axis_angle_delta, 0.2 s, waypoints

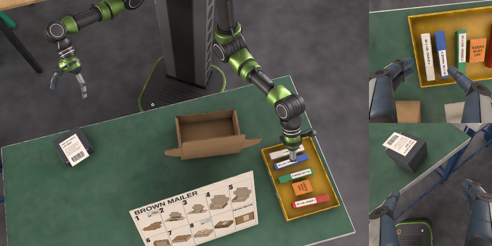R 462 -280 934, 64 0 -76, 1 -100 1, 126, tips 0 -72 146, 12 71 147, -12 71 147. L 376 621 895, -5 16 -99, 91 41 2, 68, tips 0 43 145, 12 -42 147, -12 -42 146. Base. Camera 882 444 2210, -33 -17 -93, -36 93 -4

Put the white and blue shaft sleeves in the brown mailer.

right position: 0.0 0.0 0.0; gripper: 12.6; thumb: 0.0 -0.1 0.0; index: 0.0 0.0 0.0; middle: 0.0 0.0 0.0
left position: 1.3 1.6 -0.8; rotation: -0.13 -0.02 0.99 11.1; gripper: 6.8; thumb: 0.0 0.0 0.0; middle: 0.0 0.0 0.0
base: 0.0 0.0 0.0
